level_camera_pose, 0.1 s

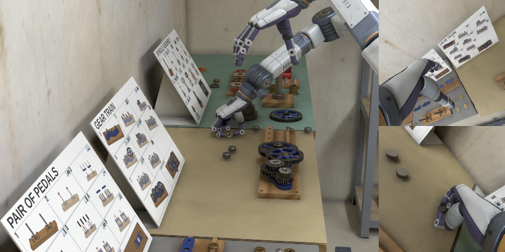R 115 728 1951, 0 100 0, -99 0 -16, 16, tips 17 25 107, 17 67 108, 6 44 70, -10 40 62, -21 40 56. L 159 310 1304, 0 100 0, 99 0 -14, 96, tips 15 12 123, 21 -106 124, 4 -106 125, -13 -107 122, -28 -104 102. Base. Camera 727, -1 33 94, 100 2 0
R529682738500600500401500484016t500500500i500500500m500500500r500500500l500500500 L540578576500600500599500486096t500500500i500500500m500500500r500500500l500500500 B500500500

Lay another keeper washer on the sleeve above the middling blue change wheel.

R529678737500600500401500484013t500501499i500497499m500500497r500501498l500501498
